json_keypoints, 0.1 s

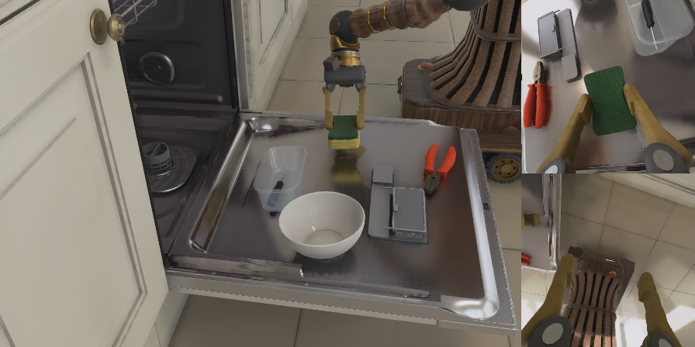R 430 10 328, 0 0 -100, 0 -100 0, 100. L 405 409 67, -7 58 -81, 100 0 -8, 50. Camera 337 1472 687, 20 -79 -58, -98 -20 -5
{"right": {"points": [430.5, 9.5, 447.5, 430.3, 69.5, 327.5, 430.3, -50.5, 327.5]}, "left": {"points": [412.7, 339.0, 164.7, 439.6, 408.6, 64.4, 370.0, 408.8, 70.2]}}

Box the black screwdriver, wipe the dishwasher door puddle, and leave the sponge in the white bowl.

{"right": {"points": [430.3, 9.5, 447.5, 430.2, 69.5, 327.5, 430.2, -50.5, 327.5]}, "left": {"points": [412.7, 338.5, 164.5, 439.3, 408.2, 64.3, 370.3, 408.3, 70.0]}}
